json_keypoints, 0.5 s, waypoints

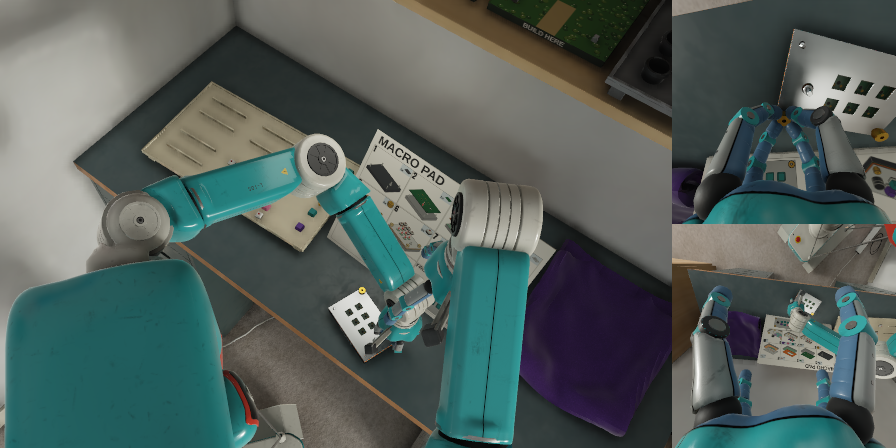R 419 35 559, 0 0 -100, -1 100 0, 126, tips 0 -73 123, 72 0 123, 0 72 123, -72 0 123. L 460 160 38, 1 0 -100, -97 25 -1, 10, tips 0 12 123, 12 0 123, 0 -11 123, -12 0 123. Base. Camera 194 -184 1245, 15 46 -88, 97 -25 4
{"right": {"points": [419.5, 34.6, 678.8, 419.6, -38.3, 558.7, 418.7, 107.8, 558.8], "thumb": [0.0, -72.6, 123.2], "index": [72.4, 0.0, 123.3], "middle": [0.0, 72.4, 123.3], "ring": [-72.4, 0.0, 123.3]}, "left": {"points": [458.8, 160.4, 157.8, 445.2, 164.2, 37.7, 474.3, 156.7, 37.9], "thumb": [0.0, 12.1, 123.1], "index": [12.1, 0.0, 123.2], "middle": [0.0, -11.3, 123.2], "ring": [-11.8, 0.0, 123.4]}, "base": [0.0, 0.0, 0.000]}

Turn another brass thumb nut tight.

{"right": {"points": [419.2, 34.7, 678.8, 419.3, -38.2, 558.8, 418.5, 107.9, 558.9]}, "left": {"points": [457.5, 160.2, 157.5, 440.7, 155.2, 37.2, 477.8, 166.9, 37.8], "thumb": [0.0, 16.1, 123.2], "index": [16.9, 0.0, 123.6], "middle": [0.0, -15.1, 123.5], "ring": [-16.5, 0.0, 123.4]}}
